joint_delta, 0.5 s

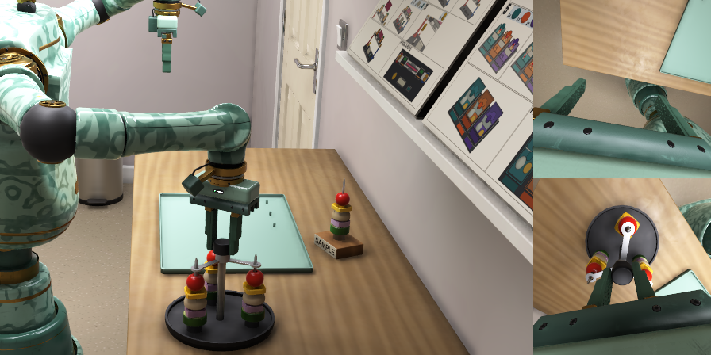R joints 103 75 -101 101 -122 104 113, 436 -443 156, 0 0 -100, -86 51 0, 31. L joints 106 75 -74 124 163 -142 108, 348 341 303, 0 0 -100, 0 -100 0, 110. Torso joints 357. Base. Camera 312 -1795 771, 13 93 -34, 99 -12 5

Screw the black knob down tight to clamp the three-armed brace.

R493499507499505497547491 L500500500499500500499500 B500500500
